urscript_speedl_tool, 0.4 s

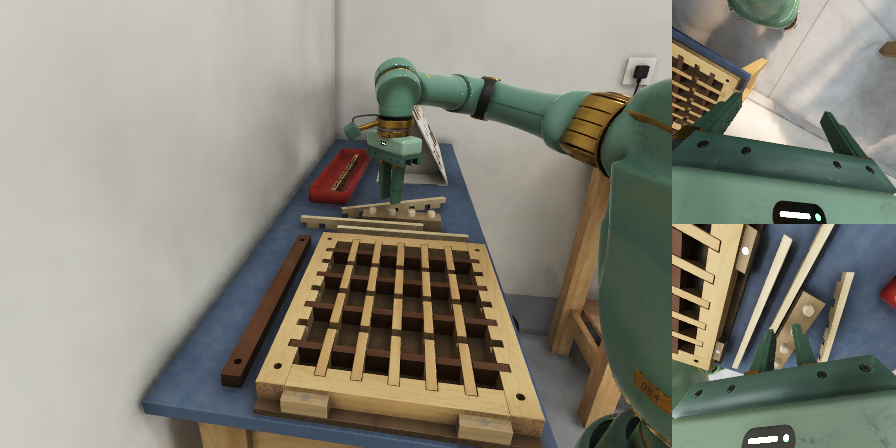R 108 291 768, 0 100 -1, -51 1 86, 24. L 263 140 165, 0 100 0, 18 0 -98, 110. Base. Camera 361, 0 42 91, 100 0 0

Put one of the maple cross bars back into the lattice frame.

speedl(in_tool([-0.105, 0.158, 0.048, 0.00, 0.00, 0.54]), a=5) # right
rq_move(199) # right
speedl(in_tool([0.000, 0.000, 0.000, 0.00, 0.00, 0.00]), a=5) # left
rq_move(0) # left
set_base([0.000, 0.000, 0.000])
